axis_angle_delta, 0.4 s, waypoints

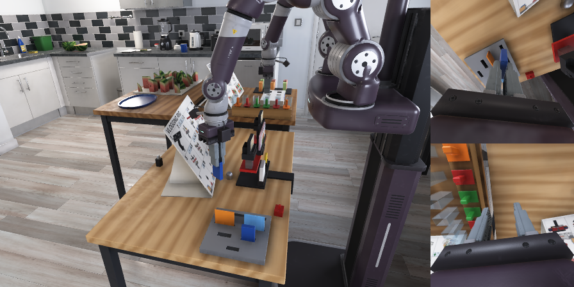R 333 -422 241, 0 1 -100, -14 99 0, 43. L 405 277 204, -1 1 -100, -61 -80 0, 11. Base. Camera 205 971 607, 26 -86 -43, -96 -27 -3

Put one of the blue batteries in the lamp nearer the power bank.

right position: 0.0 0.0 0.0
left position: -2.5 -9.9 6.5; rotation: -0.01 0.01 -1.00 35.1; gripper: 0.0
base: 0.0 0.0 0.0
